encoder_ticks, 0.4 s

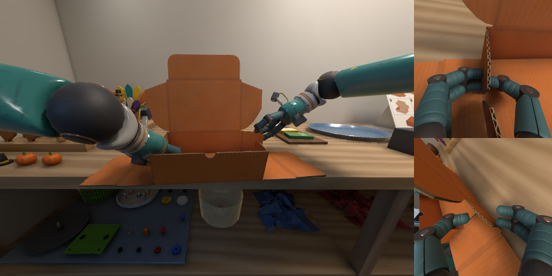R joints 78 48 -64 49 -45 69 -135, 624 -157 960, 9 78 -62, 76 -45 -46, 42, tips 0 -30 129, 12 29 131, -12 29 131. L joints 76 54 -82 116 -160 68 6, 555 118 915, 79 -10 -61, -7 -99 8, 0, tips 0 9 127, 12 -7 129, -12 -7 129. Torso joints 479. Base. Head 0 17. Camera 200 0 1079, 96 0 -29, 0 -100 0
2934,2600,1315,2604,1537,2837,514,42,0,-30,129,12,29,131,-12,29,131,2914,2665,1120,3372,226,2820,2118,0,0,9,127,12,-7,129,-12,-7,129,479,0,0,2048,2047,2243

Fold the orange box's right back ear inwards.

2931,2705,1241,2860,1540,2664,781,42,0,-30,129,12,29,131,-12,29,131,2900,2661,1112,3367,200,2815,2127,0,0,2,123,12,0,126,-12,0,126,479,0,0,2048,2049,2244
